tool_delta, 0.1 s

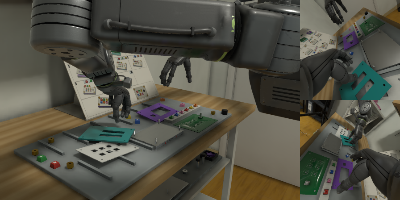R 104 222 930, 0 100 0, -84 0 -53, 81, tips 13 -10 103, 18 89 104, 3 90 105, -11 90 102, -24 88 86. L -78 292 762, 0 100 0, -36 0 -93, 32, tips 13 -19 104, 20 -64 105, 5 -64 105, -8 -34 53, -18 -32 48. Base. Camera 361, 1 30 95, 100 -3 0

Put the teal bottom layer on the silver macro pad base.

R500500500t500500500r500500500 L500500500500500500516t500510501i500494500m500494500r500500502l500500501 B500500500
